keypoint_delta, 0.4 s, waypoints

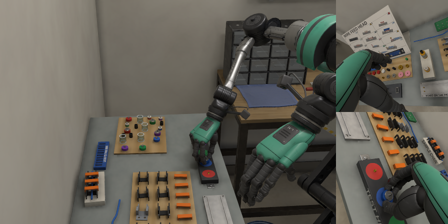R 122 791 1167, 0 100 0, -72 0 -70, 17, tips 15 28 124, 25 61 126, 6 59 125, -10 43 56, -22 42 51. L 195 506 655, 0 100 0, 90 0 44, 96, tips 15 12 123, 21 -106 124, 4 -106 125, -13 -107 122, -28 -104 102. Base. Camera 827, 0 47 89, 100 0 0

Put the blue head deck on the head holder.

R502501500492499488509499512t502518495i497489496m500493497r500499500l501500500 L500500500 B500500500
